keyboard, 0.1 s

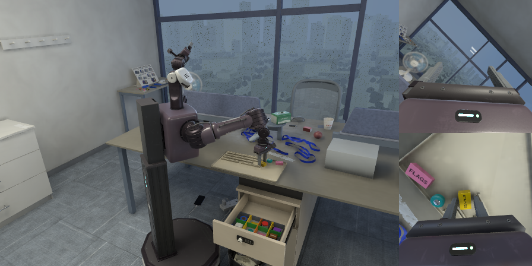R 352 842 1530, 0 100 0, -80 0 -60, 38. L -101 180 1940, 21 -30 93, 66 -65 -36, 110. Base. Camera 1179, -2 38 93, 100 5 0

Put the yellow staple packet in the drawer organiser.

R> x3
